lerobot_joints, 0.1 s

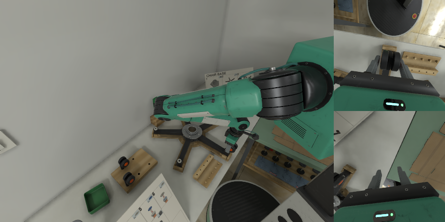R joints 73 47 -107 115 -115 69 102, 452 -208 167, 0 0 -100, -45 -89 0, 47. L joints 57 38 -119 130 36 -76 -42, 251 140 101, 0 1 -100, -51 86 1, 55. Torso joints 807. Base. Camera -168 610 852, 74 -19 -65, -30 -95 -5
{"right_j1.pos": 72.8, "right_j2.pos": 47.5, "right_j3.pos": -107.2, "right_j4.pos": 115.5, "right_j5.pos": -114.8, "right_j6.pos": 69.2, "right_j7.pos": 101.5, "right_grip.pos": 43, "left_j1.pos": 56.9, "left_j2.pos": 37.6, "left_j3.pos": -118.6, "left_j4.pos": 130.0, "left_j5.pos": 36.3, "left_j6.pos": -76.0, "left_j7.pos": -42.1, "left_grip.pos": 50, "t1.pos": 806.6, "forward.pos": 0.0, "left.pos": 0.0, "turn_left.pos": 0.0}

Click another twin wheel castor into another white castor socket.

{"right_j1.pos": 72.8, "right_j2.pos": 47.5, "right_j3.pos": -107.2, "right_j4.pos": 115.5, "right_j5.pos": -114.9, "right_j6.pos": 69.2, "right_j7.pos": 101.5, "right_grip.pos": 43, "left_j1.pos": 59.1, "left_j2.pos": 38.3, "left_j3.pos": -117.2, "left_j4.pos": 134.1, "left_j5.pos": 38.9, "left_j6.pos": -78.8, "left_j7.pos": -41.4, "left_grip.pos": 50, "t1.pos": 806.7, "forward.pos": 0.0, "left.pos": 0.0, "turn_left.pos": 0.0}
